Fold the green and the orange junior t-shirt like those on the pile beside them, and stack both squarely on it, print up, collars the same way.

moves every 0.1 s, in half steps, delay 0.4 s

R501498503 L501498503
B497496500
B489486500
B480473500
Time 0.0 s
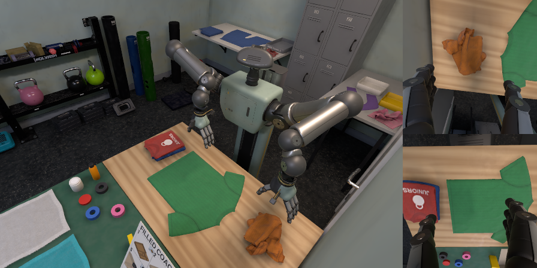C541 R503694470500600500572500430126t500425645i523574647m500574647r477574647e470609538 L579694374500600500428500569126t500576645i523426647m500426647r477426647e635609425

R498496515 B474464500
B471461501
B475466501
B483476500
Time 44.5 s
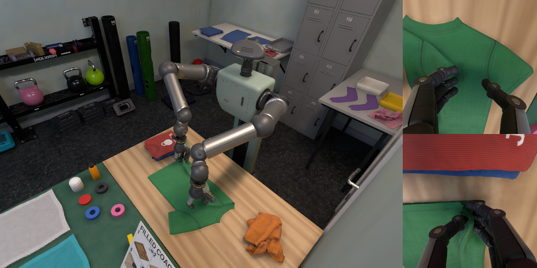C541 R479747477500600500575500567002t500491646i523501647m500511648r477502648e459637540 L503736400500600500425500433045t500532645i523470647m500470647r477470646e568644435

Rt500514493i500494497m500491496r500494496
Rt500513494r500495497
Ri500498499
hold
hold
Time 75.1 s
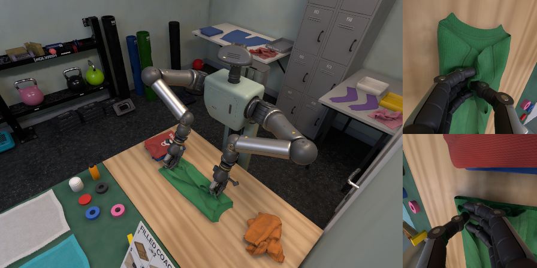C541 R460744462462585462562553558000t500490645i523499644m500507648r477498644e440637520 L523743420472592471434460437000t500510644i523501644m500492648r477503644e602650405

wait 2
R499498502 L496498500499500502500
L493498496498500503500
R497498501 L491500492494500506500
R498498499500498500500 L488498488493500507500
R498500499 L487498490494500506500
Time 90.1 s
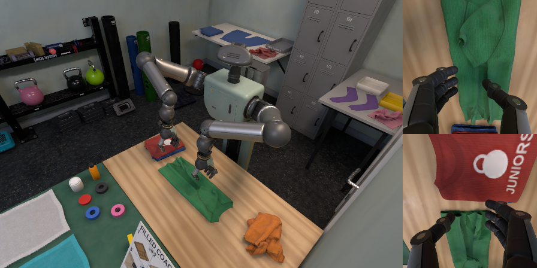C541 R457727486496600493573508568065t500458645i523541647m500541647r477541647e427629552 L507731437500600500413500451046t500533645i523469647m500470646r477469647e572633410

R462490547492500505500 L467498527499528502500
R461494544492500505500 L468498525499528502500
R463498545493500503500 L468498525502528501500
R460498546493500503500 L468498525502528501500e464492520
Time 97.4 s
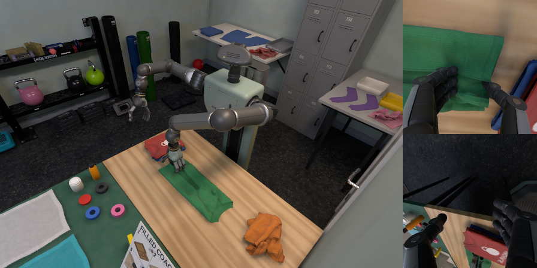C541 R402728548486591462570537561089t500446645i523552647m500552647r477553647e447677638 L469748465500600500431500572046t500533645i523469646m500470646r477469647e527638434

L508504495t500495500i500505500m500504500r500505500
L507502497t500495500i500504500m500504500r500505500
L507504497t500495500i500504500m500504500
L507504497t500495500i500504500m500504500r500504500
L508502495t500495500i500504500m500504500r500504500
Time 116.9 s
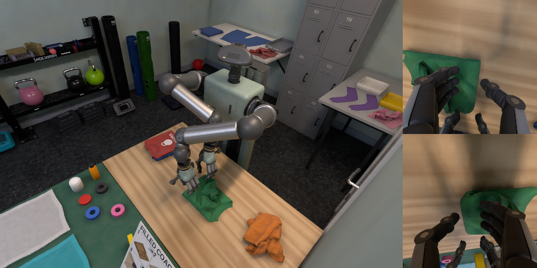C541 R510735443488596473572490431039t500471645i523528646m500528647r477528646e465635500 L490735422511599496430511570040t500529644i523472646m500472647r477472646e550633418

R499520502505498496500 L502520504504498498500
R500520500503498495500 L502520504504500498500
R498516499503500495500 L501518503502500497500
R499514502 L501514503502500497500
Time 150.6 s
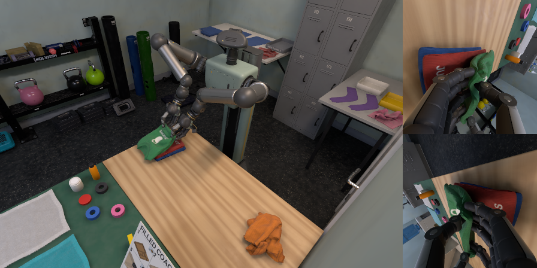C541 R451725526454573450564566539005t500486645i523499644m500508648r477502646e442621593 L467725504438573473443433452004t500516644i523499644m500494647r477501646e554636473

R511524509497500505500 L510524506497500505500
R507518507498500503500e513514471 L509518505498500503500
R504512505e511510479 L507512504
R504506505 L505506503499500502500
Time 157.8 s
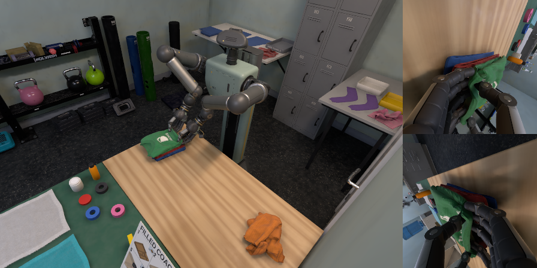C541 R459736530450569447560571536005t500486645i523499644m500508648r477502646e452628572 L475736508434568469447428455004t500516644i523499644m500494647r477501646e547643473

R498492499t500487501i500521502m500515500r500519501 L496492500t500511501i500480501m500484500r500482500e506494499
R498492499t500488501m500512500 L496492500t500510501i500488501r500484500e506494499
R498494499t500495501i500513501m500505500r500505500 L497494501t500505500m500495500r500491500e507498497
R498496499i500511501m500503500r500501500 L497494501i500496500r500496500e508500495
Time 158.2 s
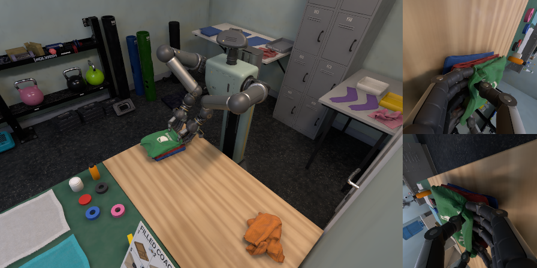C541 R458736530450568447560572536009t500485644i523508645m500512646r477510646e452627573 L475736507434569469447429454009t500516644i523491646m500489646r477493646e548643473

R498496499m500500501 L496494500i500497500e509500494
R498496499i500508501m500499500 L497494498i500499500e508498495
Rm500499500 L500496500e504498498
Li500501500e504500498
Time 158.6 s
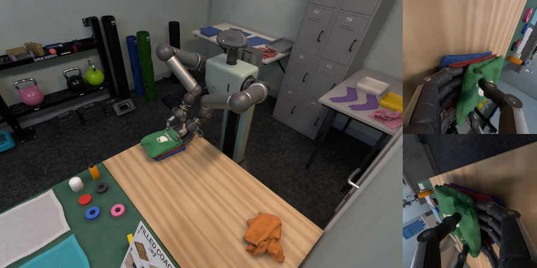C541 R457734529450568447560572535033t500474645i523522646m500524647r477525647e451626575 L474735506434569469447429454032t500526645i523477647m500476647r477476647e549642473

hold
Ri500504502
R503498502t500498500i500505502m500502500r500501500 L502498504t500502500i500498500m500497500r500498500
R507496507502500497500t500495500i500509502m500505500r500505500 L507496507503500499500t500506500i500494500m500494500r500494500
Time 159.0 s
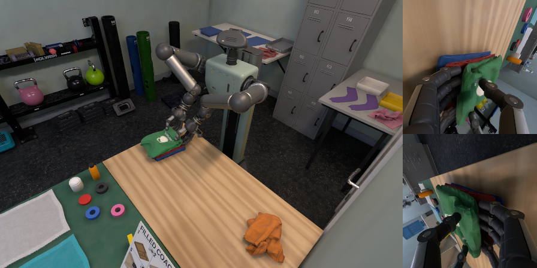C541 R457734529450568447560572536032t500474645i523526646m500524647r477525647e450626575 L473734506434569469447429454032t500526645i523475647m500476647r477476646e549641473

R514494511503500495500t500491500i500514501m500508500r500508500 L517492511505502496500t500509500i500491500m500491500r500491500
R520492517505500491500t500489500i500518500m500510500r500511500 L526488516505502491500t500511500i500489500m500489500r500489500
R524488522509498489500t500490500i500519499m500509500r500509500 L531486519507502488500t500509500i500491500m500491500r500491500
R521486520509498489500 L526486516507502488500
R518486516507500488500i500499500m500504500 L519484512509500489500
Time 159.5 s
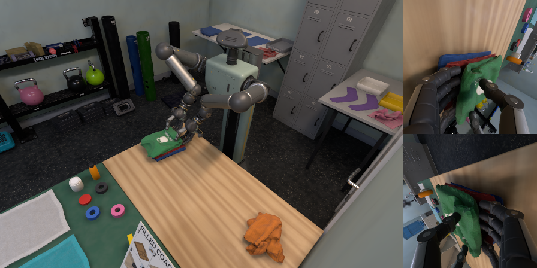C541 R457733530451569447561571536038t500472645i523528647m500527647r477527647e450625577 L474733507435570471446430453039t500529645i523472647m500472647r477473647e551640472

R512484512507500488500i500493500 L513484506510500487500
R507482507510498487500r500501500 L509482501508502486500
R504480505510498487500 L508480498507502488500
R504480505507498488500i500498500 L507478500509502489500
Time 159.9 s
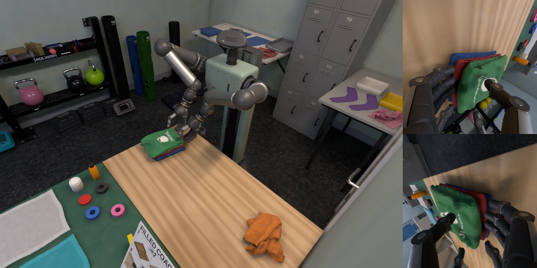C541 R462731534457576451566564541057t500462645i523546647m500537647r477537647e447621584 L480731510440576475440437451058t500538645i523463647m500463647r477463647e554637472

R503478507507498488500e486490550 L506478499509502489500
R503478507509500489500e486492545 L506478499507502488500
R501476506510500487500e484496544 L507478497507502488500
R500476504510498487500 L506476499509500489500
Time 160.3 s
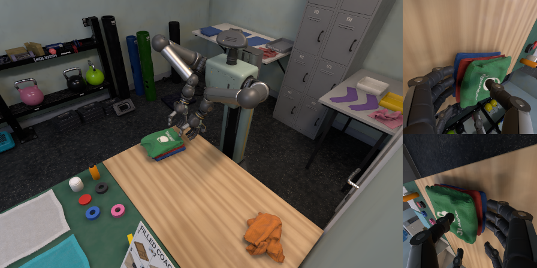C541 R463728535464583457571554545060t500461645i523539647m500538647r477538647e441620596 L482727510447583481434446447059t500539645i523462647m500462647r477462647e560634471

R498474503507498488500 L506474499510500487500
R499476506507500488500 L506474499508502486500
R499472506509500489500 L504472498507502488500e510482506
R497472505509498489500 L503472499506502490500
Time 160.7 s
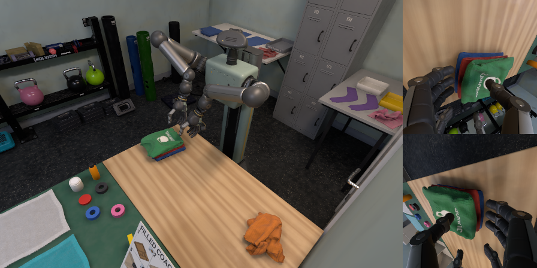C541 R464723537473588462575544549060t500461645i523539647m500538647r477538647e438618605 L483723509455588487429456445059t500539645i523462647m500462647r477462647e565631470

R497474505507498488500 L503474499506502490500
R497476505506500490500 L501476498506500490500
R498482503506500494500 L501484498505500491500
R499486502503500495500 L502488501
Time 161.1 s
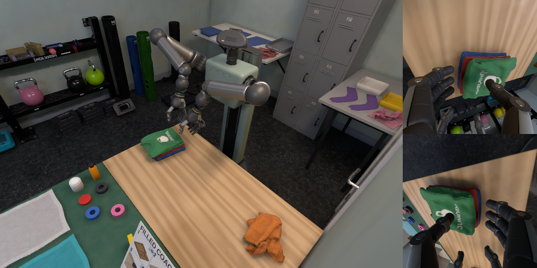C541 R463718538481593468578534552060t500461645i523539647m500538647r477538647e437617613 L484717509463593493425466443059t500539645i523462647m500462647r477462647e567628471

R501492503 L502492501503500499500
R501496503500500500500
hold
hold
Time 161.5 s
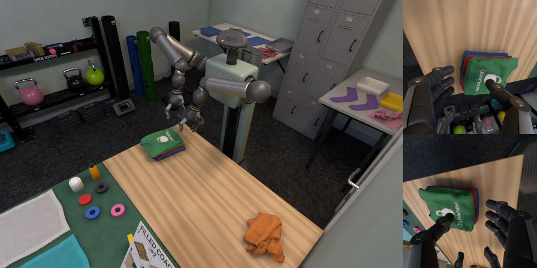C541 R462713539487595472580526554060t500461645i523539647m500538647r477538647e436617618 L484713508469595497423474442059t500539645i523462647m500462647r477462647e567626472

hold
hold
R502500501
hold
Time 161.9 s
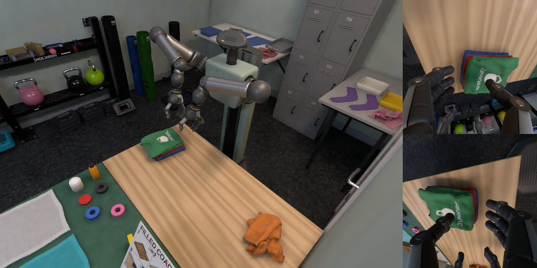C541 R462713539488595472580526554060t500461645i523539647m500538647r477538647e436617618 L484713508470595498423474442059t500539645i523462647m500462647r477462647e568626472

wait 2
B501504500
B503516500
B506532500
L510500492 B508544500
B509549500
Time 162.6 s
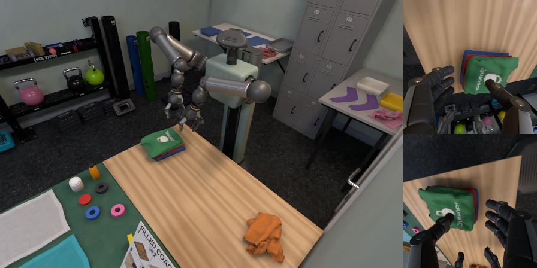C541 R462713539488595472580526554060t500461645i523539647m500538647r477538647e436617618 L484713508470595498423474442059t500539645i523462647m500462647r477462647e568626472

B508547500
B506535500
B503520500
B504508500
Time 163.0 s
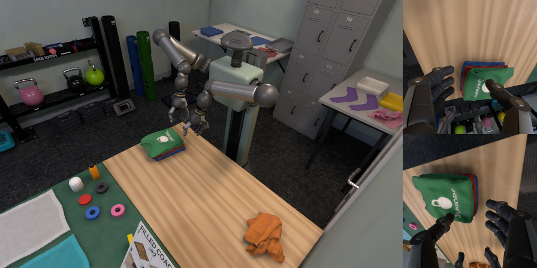C541 R473713524488595472580526554060t500461645i523539647m500538647r477538647e446617603 L495713493470595498423474442059t500539645i523462647m500462647r477462647e579627457

B512508500
B524519500
B534530500
B539535500
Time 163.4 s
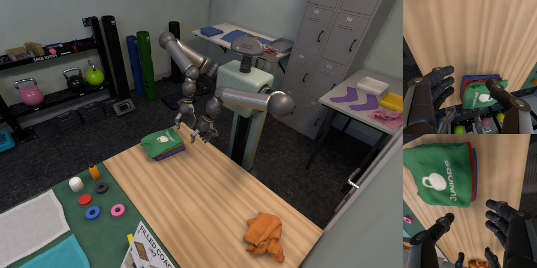C541 R479713515488595473580526554060t500461645i523539647m500538647r477538647e452618595 L501713485469595498423474442059t500539645i523462647m500462647r477462647e584626448

B539536500
B535532500
B526523500
R500496512 B514512500
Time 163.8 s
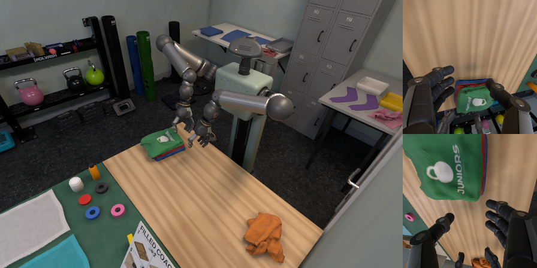C541 R477713497488595473580526554060t500461645i523539647m500538647r477538647e451617576 L499713467470595498423474441059t500539645i523462647m500462647r477462647e583627431

hold
hold
hold
hold
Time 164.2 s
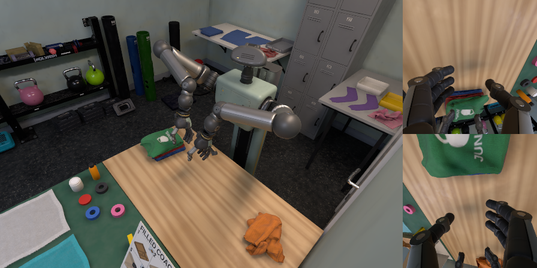C541 R477713481488595473580526554060t500461645i523539647m500538647r477538647e450617561 L499713451469595499423475441059t500539645i523462647m500462647r477462647e582626415

hold
hold
hold
hold
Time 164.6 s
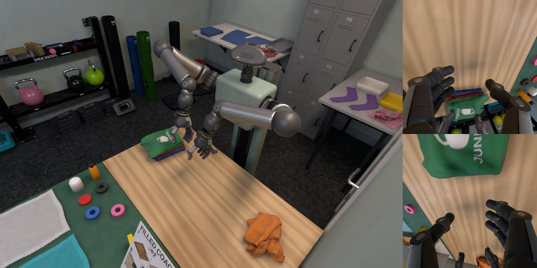C541 R477713483488595472580526554060t500461645i523539647m500538647r477538647e450617562 L499712453469595498423474442059t500539645i523462647m500462647r477462647e582626416

hold
hold
R502496501 L502496501
R502488501e499490497 L502488501e498490499
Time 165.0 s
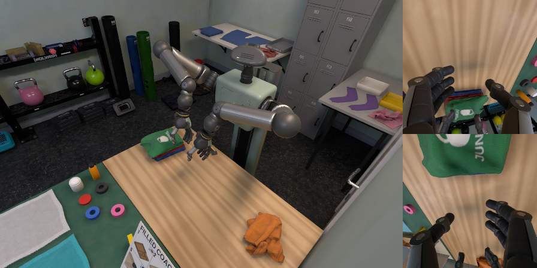C541 R477713482488595472580526554060t500461645i523539647m500538647r477538647e450617561 L499713452470595498423474442059t500539645i523462647m500462647r477462647e582626415

R502476501e499478497 L502476501e498478499
R502464501e499468497 L502464501e498468499
R502454501e500460500 L502454501e500460500
R502448501e502456501 L502448501e500456500
R502450501e500458500 L502450501e500456500
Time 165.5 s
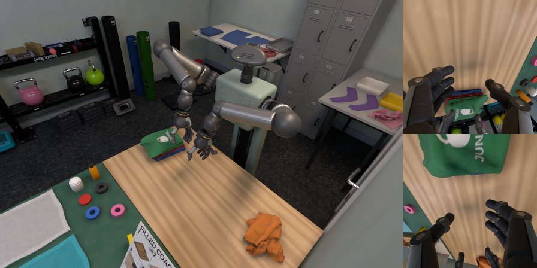C541 R477711482488595472580526554060t500461645i523539647m500538647r477538647e450615562 L499711452469595498423474442059t500539645i523462647m500462647r477462647e583624415

R503456502e498462499 L502456501e498460499
R502458501e499462497 L502458501e498462499
R502458501e499460497 L502458501e498462499
R502458501e499460497 L502458501e498460499
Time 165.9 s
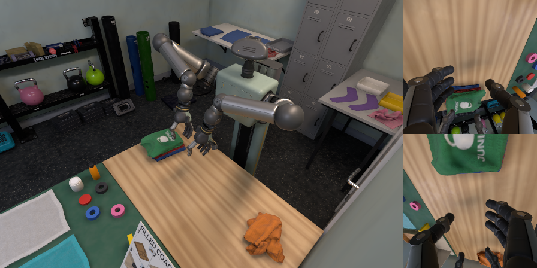C541 R477701482488595472580526554060t500461645i523539647m500538647r477538647e450605562 L499701452469595498423474442059t500539645i523462647m500462647r477462647e583614416

R502458501e499460497 L502458501e497458501
R502460501e499462497 L503460502e497460501
R502458501e499460497 L503458502e498460499
R503456502e499460497 L502456501e498462499
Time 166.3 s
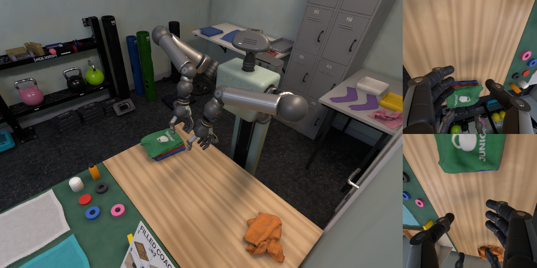C541 R477692482488595472580526554060t500461645i523539647m500538647r477538647e450596562 L499692452470595498423474442059t500539645i523462647m500462647r477462647e583605416

R503456502e498460499 L502456501e498460499
R502458501e498460499 L502458501e498460499
R502460501e499460497 L502458501e498460499
R502460501e498462496 L501460503e497462498
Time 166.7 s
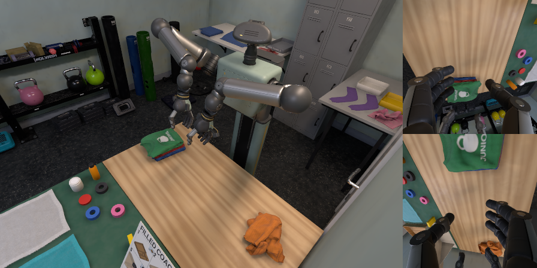C541 R477683482488595472580526554060t500461645i523539647m500538647r477538647e450587562 L499683452470595498423474442059t500539645i523462647m500462647r477462647e583596416

R502470501e495466492 L502470501e495466497
R502482501e497476493 L502482501e495478497
R502492501
hold
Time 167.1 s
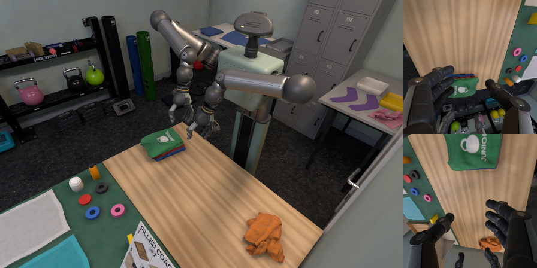C541 R477674482488595472580526554060t500461645i523539647m500538647r477538647e450578562 L499673452469595498423474442059t500539645i523462647m500462647r477462647e583587416

hold
hold
hold
L514500490500498500500t500498500i500502500m500503500r500502500
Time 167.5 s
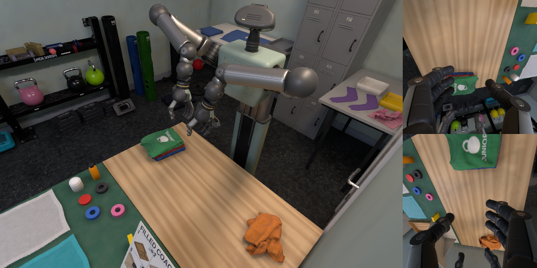C541 R477671482488595472580526554060t500461645i523539647m500538647r477538647e450575561 L499671452470595498423474442059t500539645i523462647m500462647r477462647e582584415

L527502475501494498500t500499500i500501500m500501500r500501500
L542506458500490496500t500495500i500503500m500503500r500503500
L554510446500490496500t500499500i500501500m500501500r500501500
R503498502 L559512442500488496500
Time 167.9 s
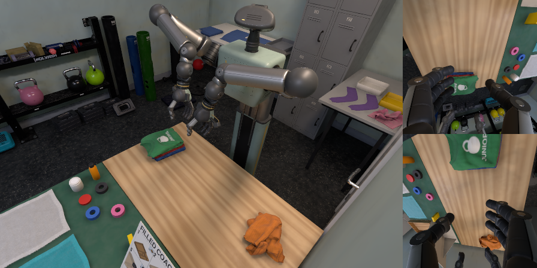C541 R476671482488595472580526554060t500461645i523539647m500538647r477538647e450575561 L500671451470595498423474441059t500539645i523462647m500463647r477463647e583584415

L557514441500488496500t500493499i500504499m500504499r500504499e562516484
L555516445500488496500t500499500i500501500m500502500r500501500e558514489
L555516445500488496500t500497500i500502500r500502500
L554518444500488496500t500501500m500501500
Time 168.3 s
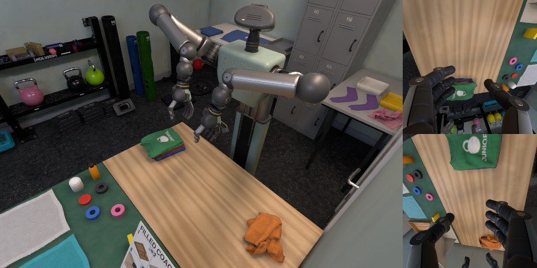C541 R477671482488595472580526554060t500461645i523539647m500538647r477538647e450575562 L510673440473596496428477435055t500537645i523464647m500464647r477464647e595588411

L554520444500488496500
L551520447500488496500
L552520445499486494500
L551522447498486496500e545518500
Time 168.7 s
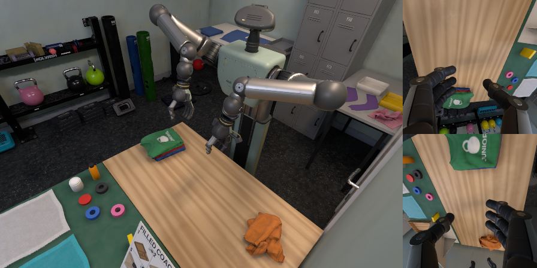C541 R477671482488595472580526554060t500461645i523539647m500538647r477538647e450575562 L522677427476597495433480429050t500534645i523466646m500466647r477466646e608592408

L550522449499488497500
L551522447500488496500
L551524447500488496500
L551526447500488496500
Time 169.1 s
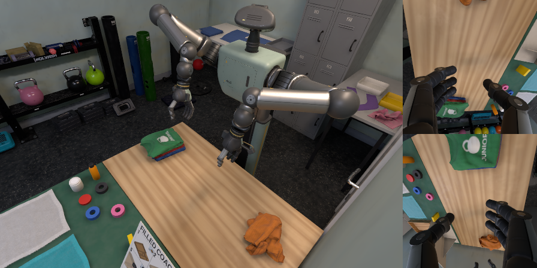C541 R477671482488595472580526554060t500461645i523539647m500538647r477538647e450575562 L533682414480598493440482422050t500535644i523466646m500467646r477467646e619598407

L551526447499488494500
L549526451499488494500e526516504
L549528451500488496500e523514505
L548526449500488496500
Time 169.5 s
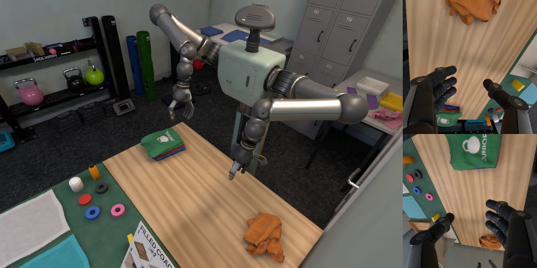C541 R477671482488595472580526554060t500461645i523539647m500538647r477538647e450575562 L545688402483598492446484417050t500535644i523467646m500467646r477467646e629604408

L548528449499488494500
L548528449499486494500
L548528452499486494500
L548532452500488493500
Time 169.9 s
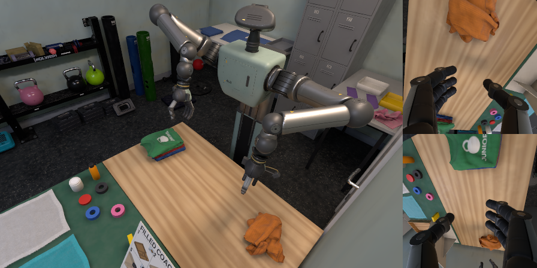C541 R477671482488595472580526554060t500461645i523539647m500538647r477538647e450575561 L556694391488599491453487413050t500535644i523467646m500467646r477467646e636608409

L547534451501488491500
L547536451501486491500
L546538453501486491500e485504493
L546540453501486491500e479500492
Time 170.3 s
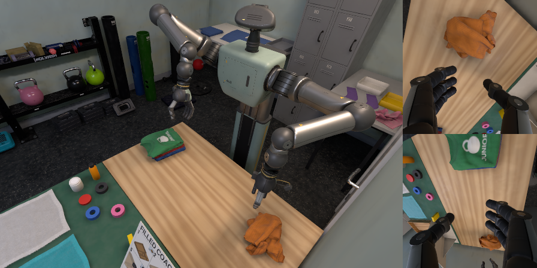C541 R477671482488595472580526554060t500461645i523539647m500538647r477538647e450575561 L566701379493599491461489408050t500535644i523467646m500467646r477467646e639612410

L544540455499488490500e480514490
L541538460500488493500e486522492
L535534465500490493500e480520490
L526524474499492494500e479508492
